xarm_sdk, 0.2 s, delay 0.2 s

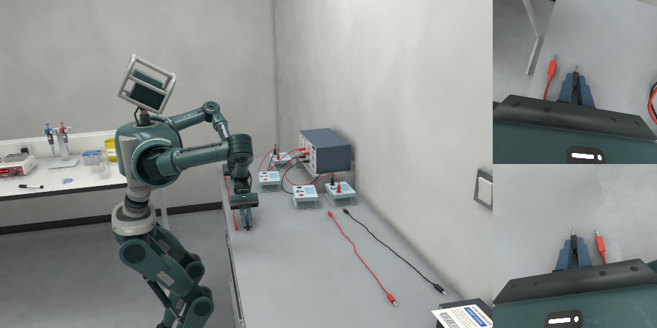R 350 -282 16, -9 -70 -70, -99 12 0, 11. L 415 220 16, 9 70 -71, 99 -13 0, 11. Base. Camera 38 -1619 765, 22 91 -34, 96 -26 -6
right.set_servo_cartesian([349.9, -281.8, 15.6, 179.9, -45.2, -96.9])
right.set_gripper_position(85)
left.set_servo_cartesian([414.8, 219.6, 15.6, -180.0, -44.8, 82.4])
left.set_gripper_position(84)
base.move(0.0, 0.0, 0.0)

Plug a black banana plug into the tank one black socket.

right.set_servo_cartesian([351.5, -271.3, 41.5, 180.8, -43.9, -98.1])
right.set_gripper_position(0)
left.set_servo_cartesian([414.7, 205.3, 61.7, -180.0, -44.3, 78.9])
left.set_gripper_position(0)
